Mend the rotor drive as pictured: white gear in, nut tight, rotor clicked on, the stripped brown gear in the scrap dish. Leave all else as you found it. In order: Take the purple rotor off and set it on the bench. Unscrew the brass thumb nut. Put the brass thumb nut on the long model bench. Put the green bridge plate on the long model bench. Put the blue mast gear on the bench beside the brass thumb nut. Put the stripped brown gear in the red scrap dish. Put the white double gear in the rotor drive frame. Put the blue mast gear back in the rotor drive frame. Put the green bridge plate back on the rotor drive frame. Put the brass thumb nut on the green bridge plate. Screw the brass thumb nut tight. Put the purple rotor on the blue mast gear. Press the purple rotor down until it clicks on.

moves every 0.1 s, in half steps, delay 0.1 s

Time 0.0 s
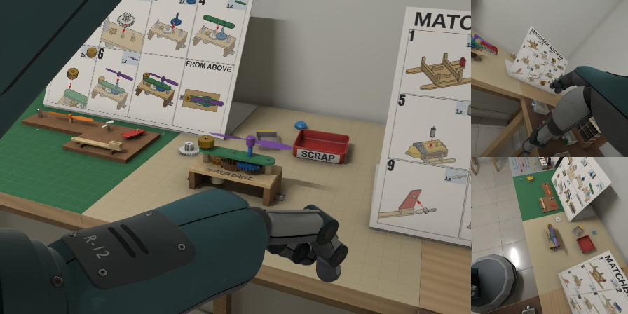C527 R499551296535588532572453551096t515488623i521606624m504606625e511455301

hold
B505500500
B517500499
B532500499
B546500499
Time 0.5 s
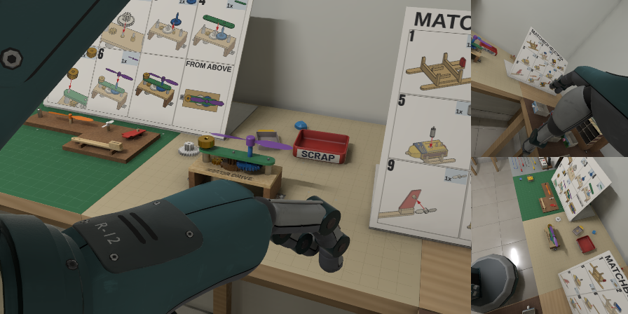C527 R500550299535588532572453551096t515488623i521606624m504606625e512455303

B554500499
B556500498
B551500498
B541500498
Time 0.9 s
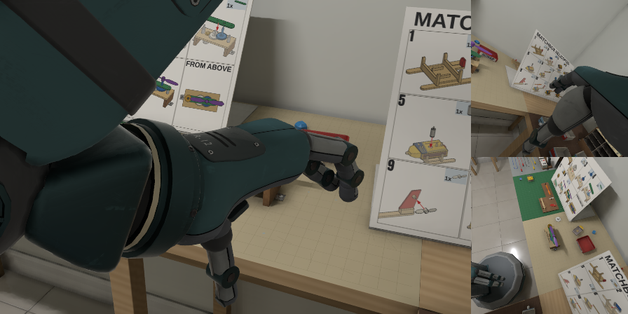C527 R508551321535588532572453551096t515488623i521606624m504606625e519455322

B527500499
hold
hold
hold
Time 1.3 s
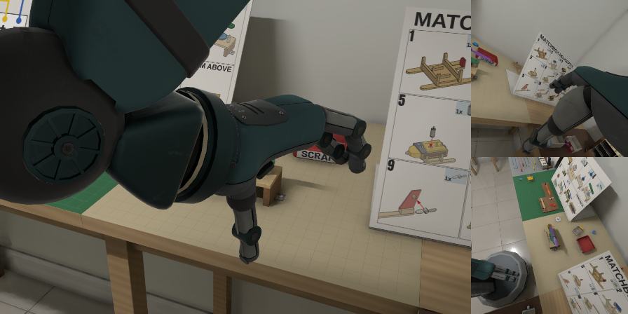C527 R511551330535588531572453551096t515488623i521606624m504606625e523454334

hold
hold
hold
Ri499500500m500490500
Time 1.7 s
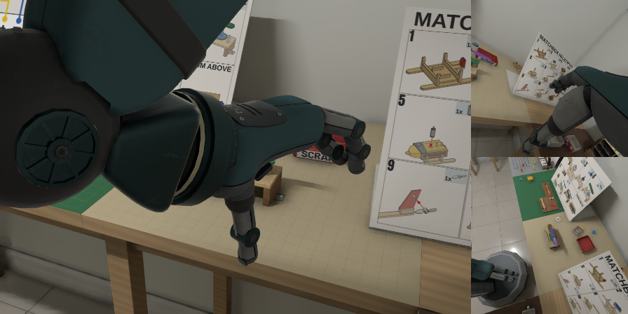C527 R511551329535588532572453551096t515488623i521606624m504606625e523455333

Ri497500500m500466493
Ri495500500m501445471
Ri495500500m502450457
Rm502472461
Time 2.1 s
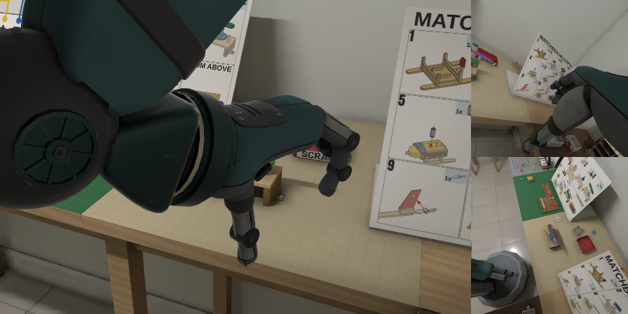C527 R511551329535588532572453551080t515488623i517605624m504561609e523455333

Rm501491478
hold
Rm500499494
hold
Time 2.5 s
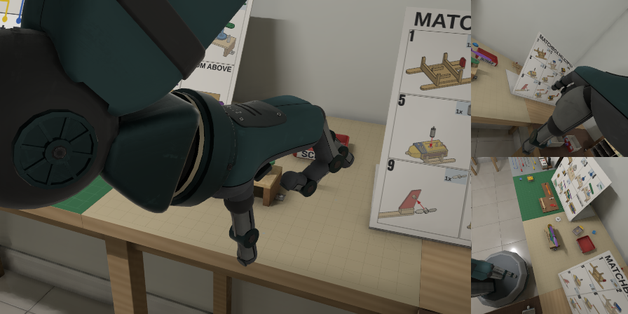C527 R511551329535588532572453551072t515488623i515605624m506544578e523455333

hold
hold
R499500512498496502500t500507502i500488502
R500500526496492504500t500512501i500483498
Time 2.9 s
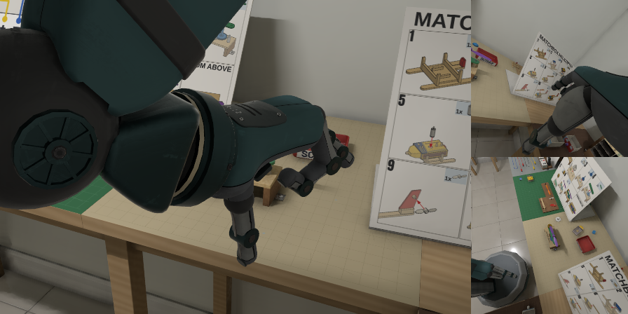C527 R511551329535588532572453551071t515488623i515605624m506543574e523455333

R499498544491484507500i500484497
R495498562489480509500t500511499i500487488
R494498578485476513500t500509494i501488484
R493498590483474513500t500512488i501490487
